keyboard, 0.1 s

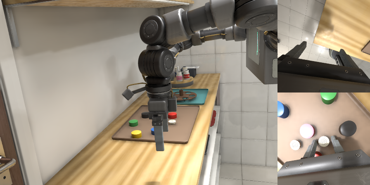R 56 478 1273, -27 94 -21, -63 0 78, 49. L 35 322 686, 0 100 0, 19 0 98, 110. Base. Camera 504, -3 27 96, 100 10 0

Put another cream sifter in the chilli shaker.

R> x40
